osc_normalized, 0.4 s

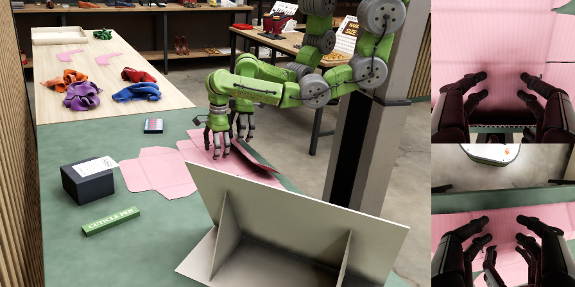R 420 15 52, 11 21 -97, -16 97 19, 47, tips 18 -31 146, 18 31 146, -18 31 147, -18 -29 147. L 515 47 18, 1 0 -100, 15 -99 1, 57, tips 18 37 146, 18 -36 147, -18 -35 146, -18 35 147. Base. Camera 829 1232 637, -23 -87 -43, -97 24 4

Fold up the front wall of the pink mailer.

[-0.400, -0.063, 0.254, -0.063, -0.047, 0.019, 0.35, 0.000, 0.026, 0.000, 0.000, -0.021, 0.000, 0.000, -0.028, 0.000, 0.000, 0.067, -0.014, 0.033, -0.009, 0.038, 0.001, 0.003, 0.000, -0.32, 0.000, 0.028, 0.000, 0.000, -0.075, -0.004, 0.000, -0.076, -0.007, 0.000, 0.077, -0.006, 0.002, 0.001, 0.000]
